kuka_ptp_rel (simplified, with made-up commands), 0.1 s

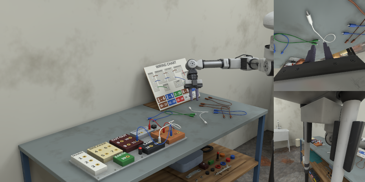R joints 42 80 -91 95 109 -90 89, 683 121 88, -39 30 -87, -59 -81 -2, 26. Torso joints 669. Base. Camera -545 1742 772, 70 -65 -30, -68 -73 -2

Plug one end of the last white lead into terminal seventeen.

PTP_REL {A1 0.92, A2 -2.56, A3 -0.30, A4 2.52, A5 1.15, A6 0.91, A7 1.61}
